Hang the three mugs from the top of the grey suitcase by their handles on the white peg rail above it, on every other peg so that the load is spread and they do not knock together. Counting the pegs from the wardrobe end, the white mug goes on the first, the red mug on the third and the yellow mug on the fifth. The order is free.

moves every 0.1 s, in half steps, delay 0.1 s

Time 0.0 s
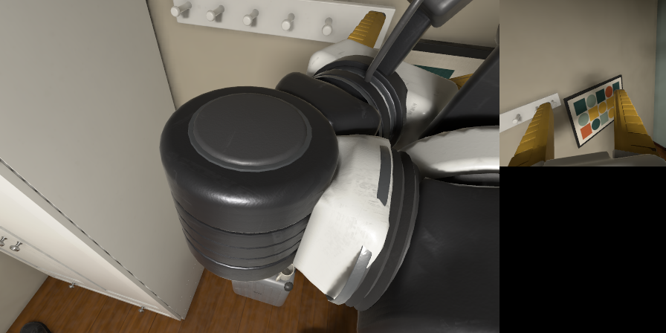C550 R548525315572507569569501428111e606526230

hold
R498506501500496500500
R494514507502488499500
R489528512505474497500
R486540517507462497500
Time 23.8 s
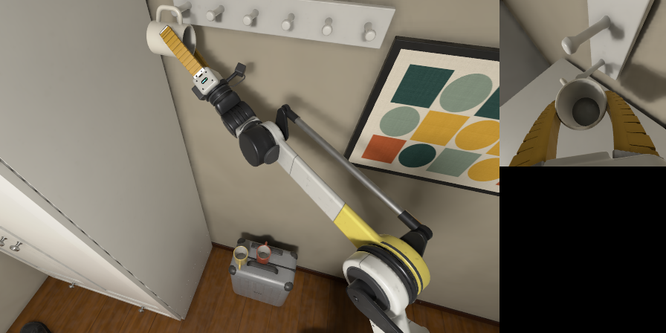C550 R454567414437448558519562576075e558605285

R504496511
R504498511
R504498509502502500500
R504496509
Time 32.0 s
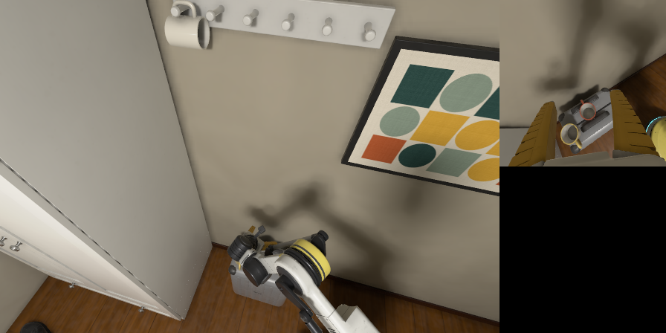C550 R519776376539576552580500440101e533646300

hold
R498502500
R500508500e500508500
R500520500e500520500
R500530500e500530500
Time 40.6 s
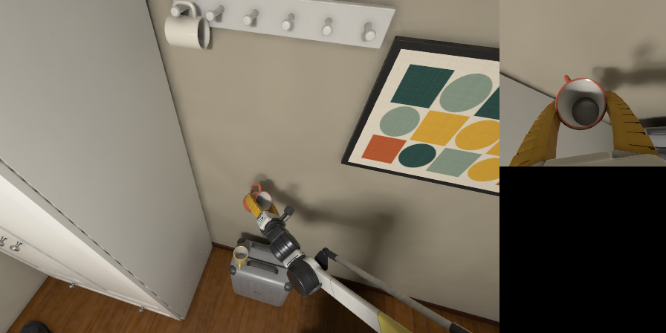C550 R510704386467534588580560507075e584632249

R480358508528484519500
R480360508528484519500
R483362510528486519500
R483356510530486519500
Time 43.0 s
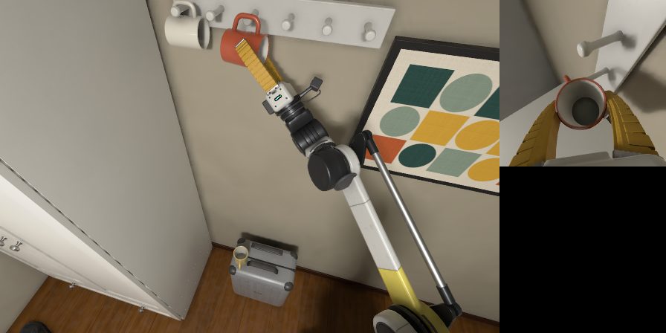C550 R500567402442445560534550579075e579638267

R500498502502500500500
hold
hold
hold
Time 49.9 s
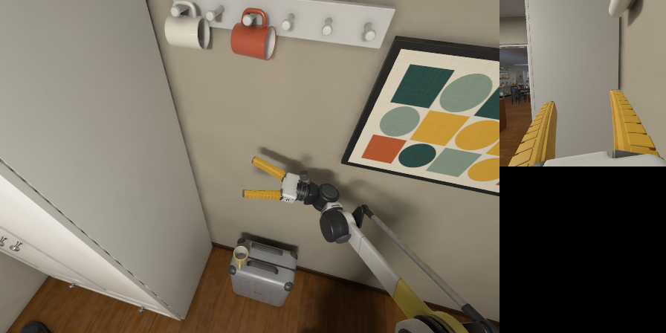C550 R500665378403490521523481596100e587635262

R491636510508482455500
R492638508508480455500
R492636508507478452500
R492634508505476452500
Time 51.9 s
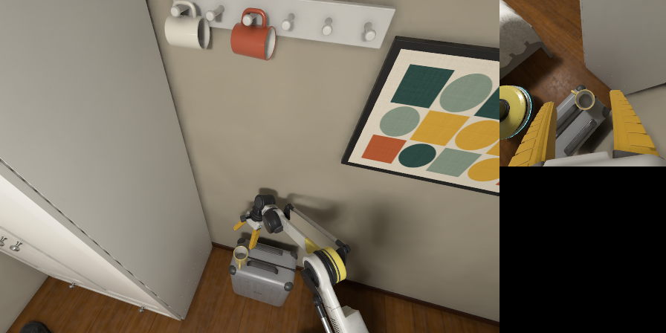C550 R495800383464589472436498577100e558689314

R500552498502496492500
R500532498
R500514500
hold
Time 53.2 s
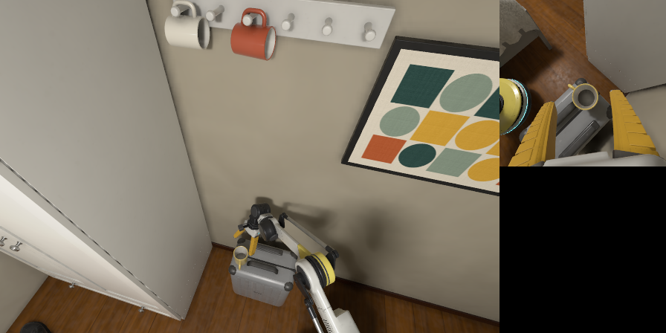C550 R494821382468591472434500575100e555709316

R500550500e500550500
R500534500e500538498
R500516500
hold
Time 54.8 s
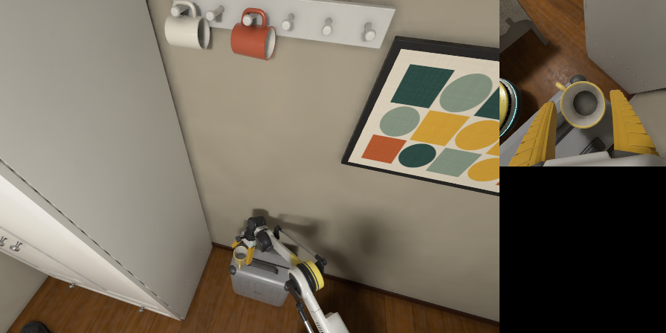C550 R490845380468591472434500575100e552729318

R498504500
hold
R500500500500502500466
hold
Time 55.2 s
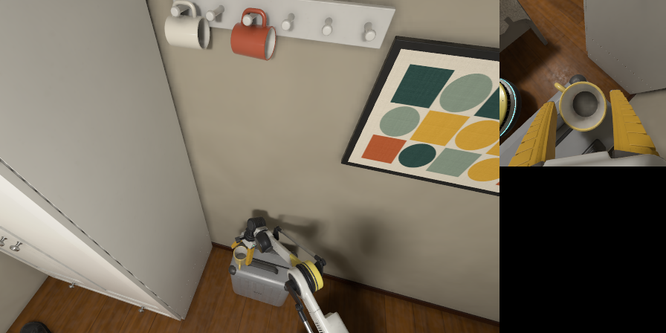C550 R490846380468591472434500575100e551730318

R500500500500500500500
hold
hold
hold
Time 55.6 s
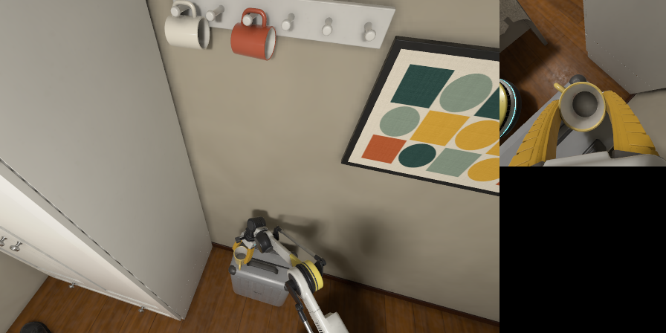C550 R490846380468591472434500575076e551730318

hold
hold
R502494500e501494502
R502482500e500482500
R500464500e500466500
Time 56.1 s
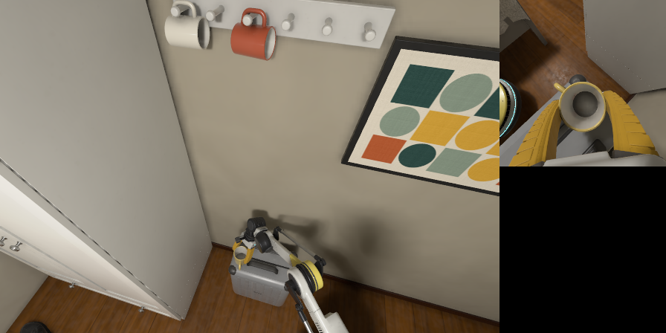C550 R490846380468591472434500575076e551730318

R500450500e500454498
R500450500e500452498
R502452500e500454500
R500458500e500460500
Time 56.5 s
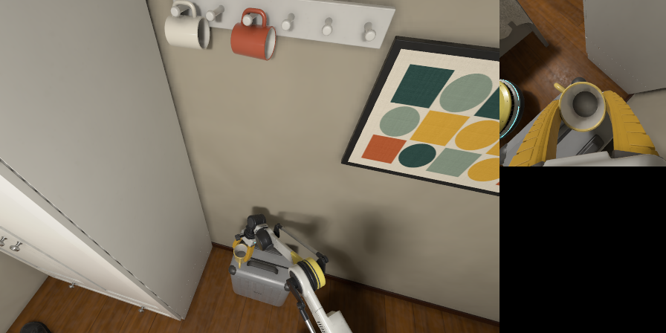C550 R490836380468591472434500575076e551719317

R500468500e500468502
R500480500e499480504
hold
Re500498502
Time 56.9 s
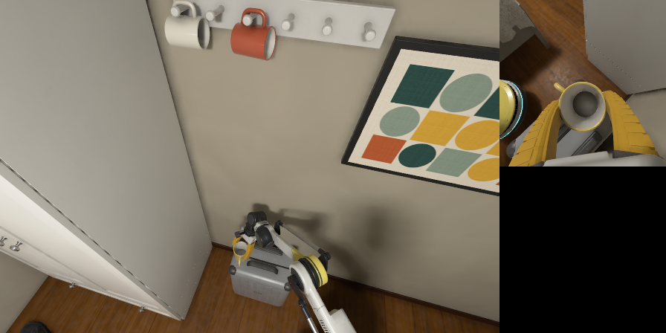C550 R490831380468591472434500575076e551714317

R500498500
hold
R500498500
R500482498500502502500
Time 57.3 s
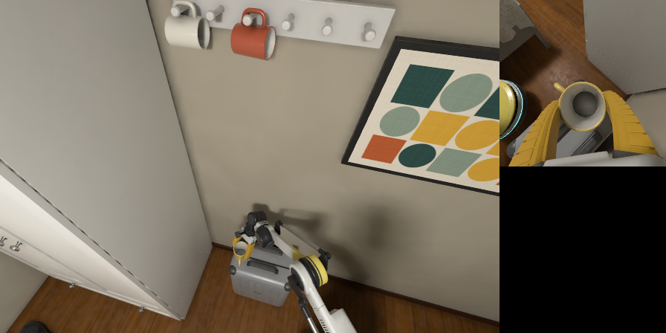C550 R490831380468591472434500575076e551714318

R500460498499504504500
R501426496498508508500
R499398494496514509500
R502376492495518513500
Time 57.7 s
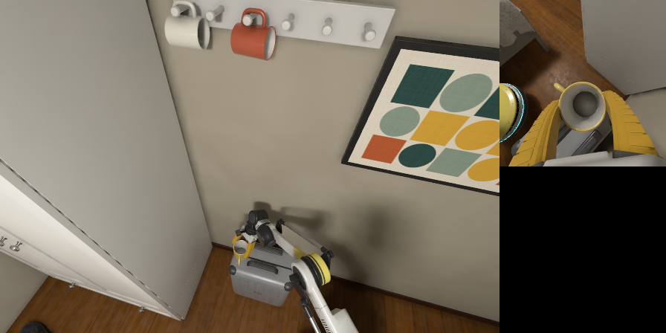C550 R490823379465590473437498577076e553707317

R505366495494520517500
R511366496494522519500
R514366495494524519500
R515366495494526519500
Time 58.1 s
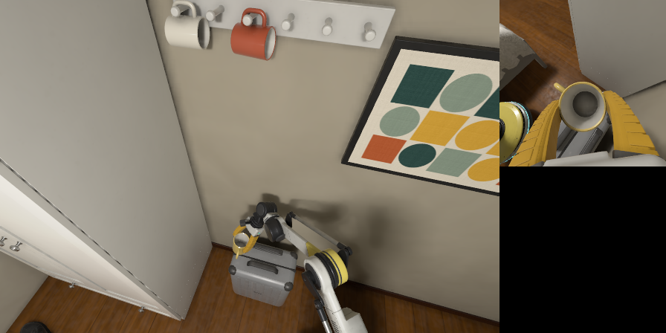C550 R491797378452584476449495586076e559685311

R521368497493526521500
R525370498493528523500
R529366499490530524500
R531370499490532524500
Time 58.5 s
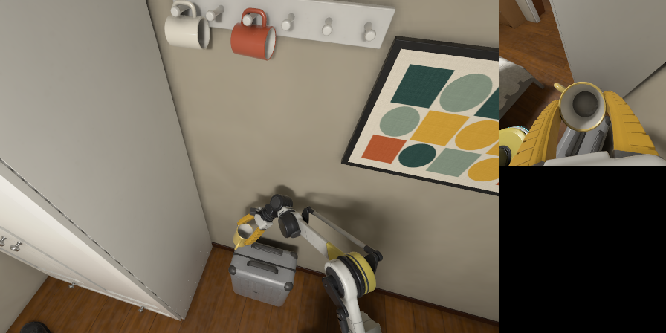C550 R495769377436575484468493594076e569666301

R534370502490532526500
R537368500489532528500
R535370500490532526500
R534370502487532528500
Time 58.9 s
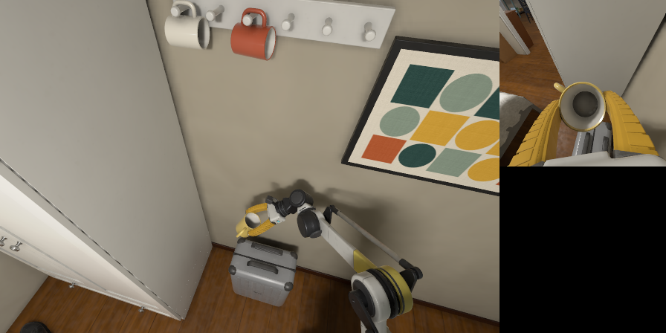C550 R502741377422562495491496600076e579652288

R534372502487530528500
R534372502489530528500
R534370502489530528500
R535370500487528530500
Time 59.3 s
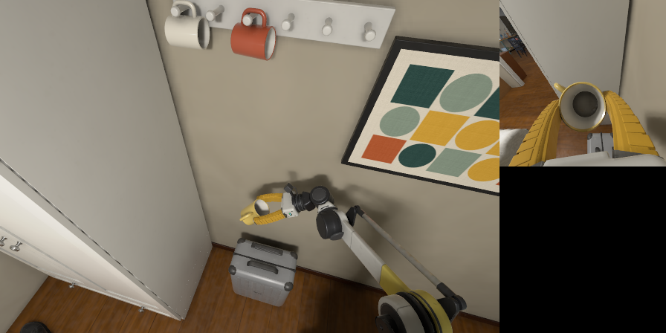C550 R510714378412547510514505599076e586643272

R534372502487526530500
R536370502487526530500
R537366500488526532500
R537368500488526532500
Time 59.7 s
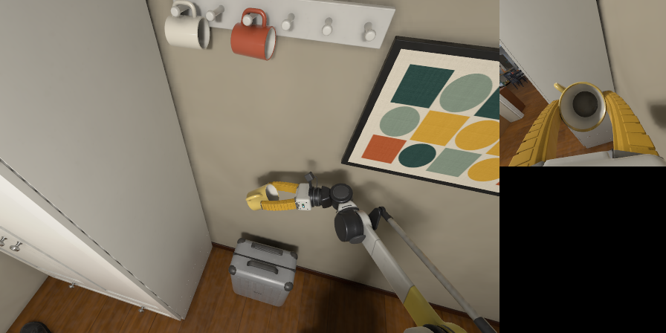C550 R518683378408529526533521592076e591636253

R534372502486524532500
R534370502486522534500
R536368502488522534500
R537370500488520534500
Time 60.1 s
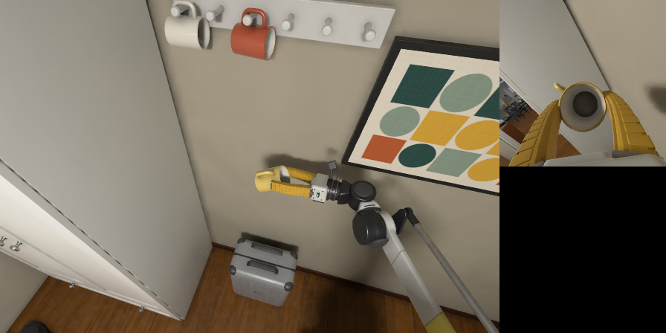C550 R525660378409514539541536584076e592635243

R537370500486520534500
R536368502486518536500
R534370502487516536500
R534368506488516534500
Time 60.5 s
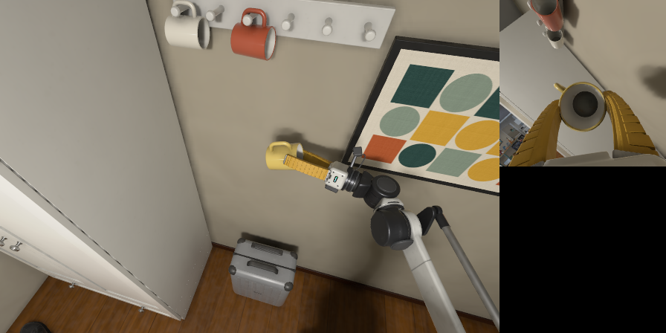C550 R533633378414499551542554573076e593635234

R533370510488514532500
R528380513489512528500
R523390516492510527500
R518398519493506523500
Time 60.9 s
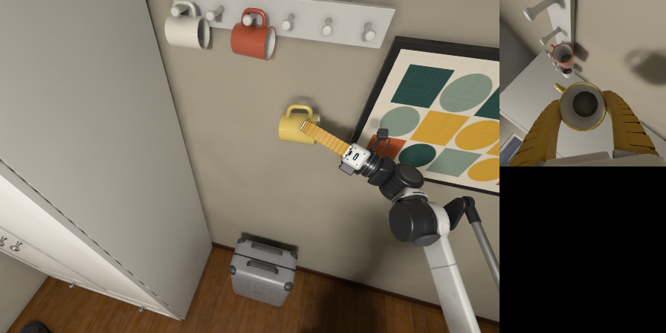C550 R540606380421486560536569563076e593635231

R515400524495506519500
R512402529496504516500
R507406530496504516500
R507412530497504514500
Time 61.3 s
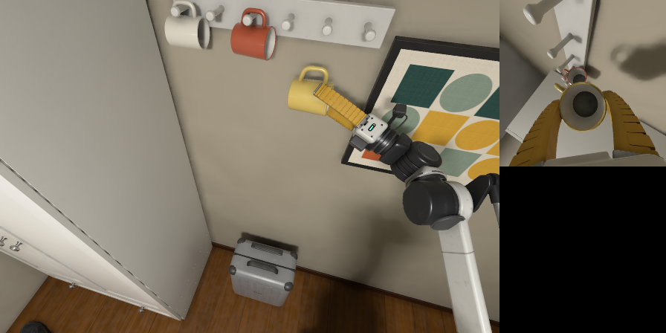C550 R543585384426480564529576558076e593635239

R506424526497502512500
R504446517500502510500
R504468511
R501482504
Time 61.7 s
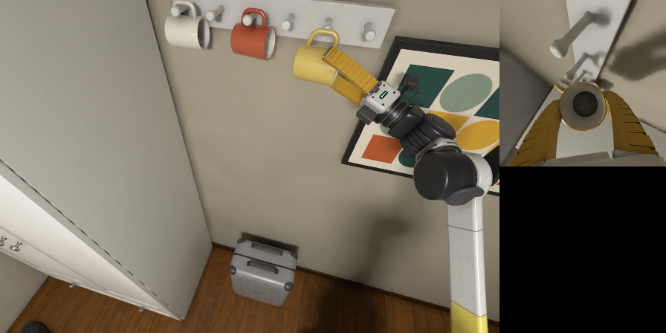C550 R545570390429477566525580554076e593636252

R501492502500500502500
R500496502
hold
hold
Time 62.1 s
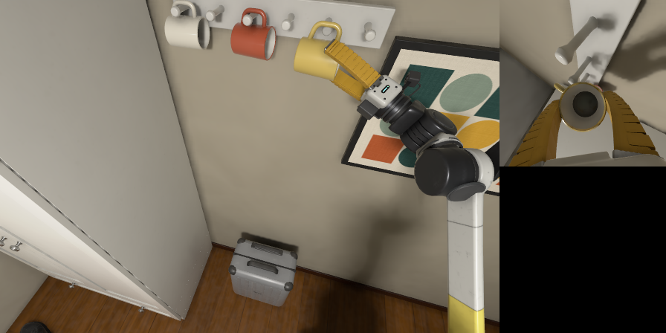C550 R545567391429476567523581554076e593637255

hold
R502500500
R503500503502500500500
R506500508
R508500510501500502500
R508500510
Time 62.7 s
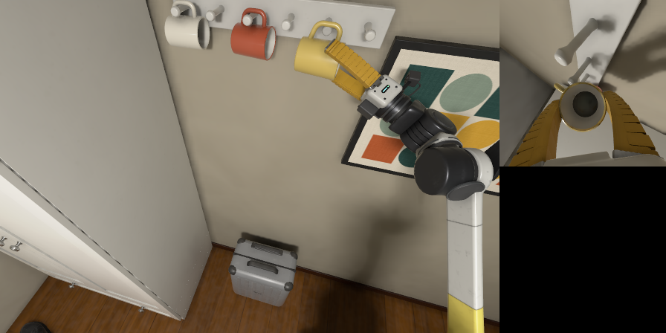C550 R546567392429475566523580555076e593637256

R506500508
R504500509
R504500511
R503500513
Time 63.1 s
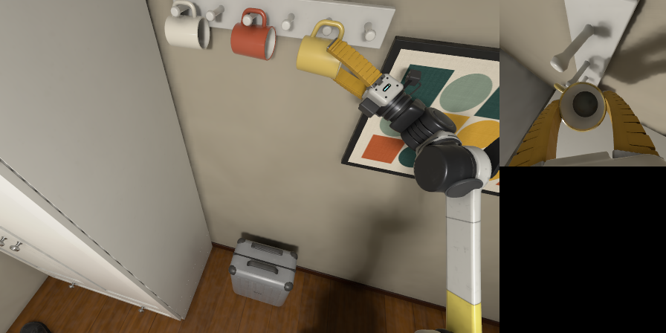C550 R547568394430475566523580555076e593638258

R504500511
R504500511
R504500511
R504500511
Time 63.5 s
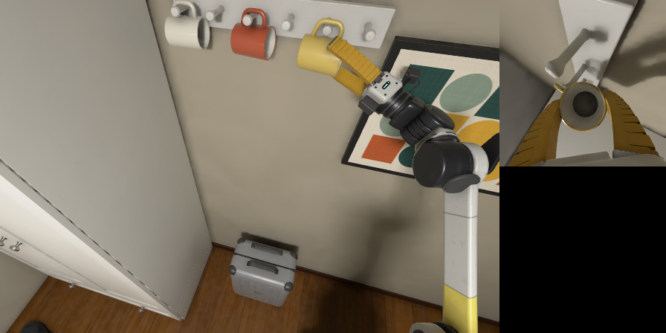C550 R547568396430474566523580555076e593638260

R504500511
R504500511
R504500511
R504500511
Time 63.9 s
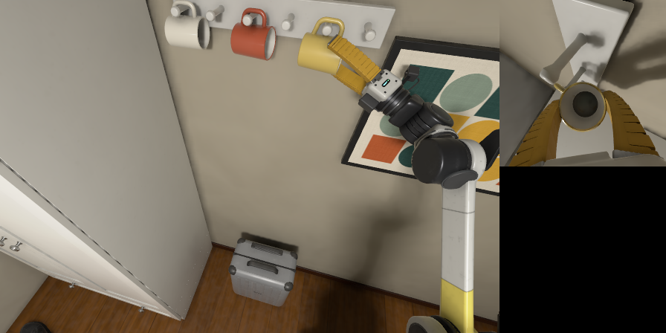C550 R548568398430475566523580555076e593639263

R502500511
R502502511
R504502511
R506502512
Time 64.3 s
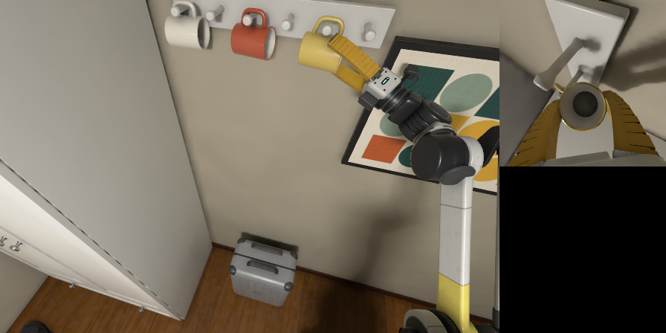C550 R549569401430475566523580555076e593640266

R504502511
R504502509
R504502509
R506502510
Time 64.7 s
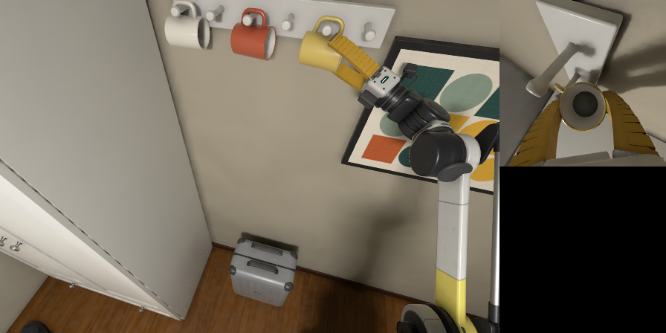C550 R549569403430474566523580555076e594641268

R504502509
R505504503
R505504497
hold
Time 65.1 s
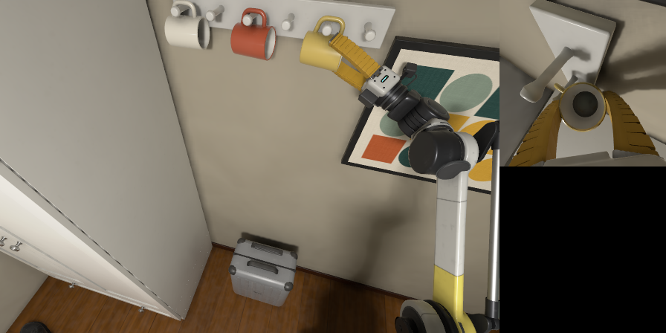C550 R551570405430474566523580555076e594641270

hold
hold
R500500500500500500513
hold
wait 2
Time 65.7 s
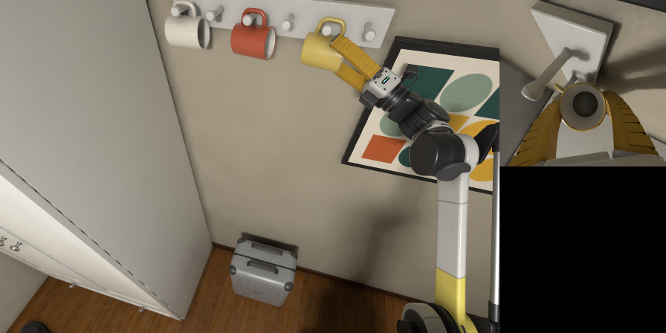C550 R551570404430474566523580555076e594641268

hold
hold
R505502497
R518508484
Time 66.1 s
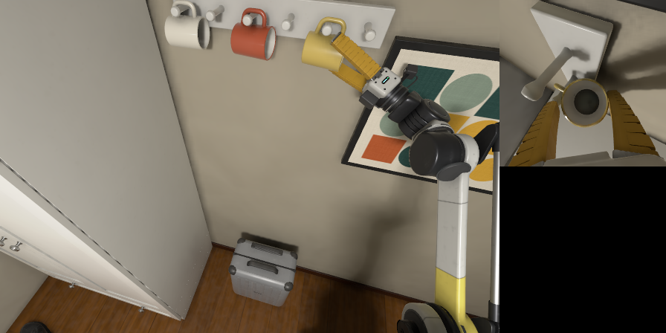C550 R551570404430474566523580555092e594641268

R532512470
R542514459
R546518453500500498519
R541524446
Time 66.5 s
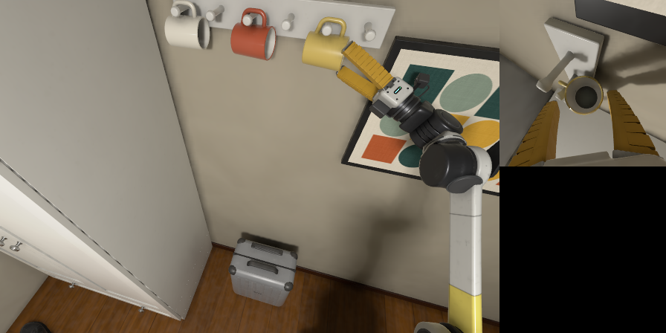C550 R559574396430474566523580556092e595637256

R532530433
R515540417
R505544407
R500542412
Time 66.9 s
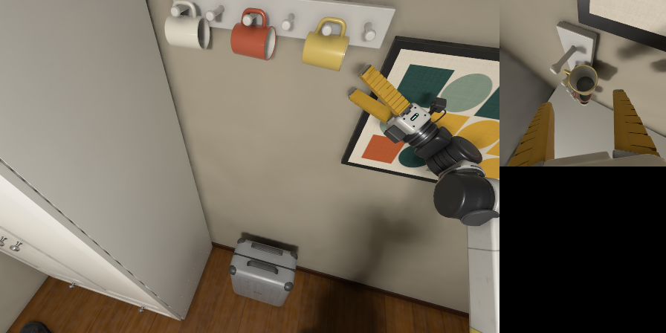C550 R563580383430474566523580556111e594635241

R500536430
R500524455
R500514473
R498506489
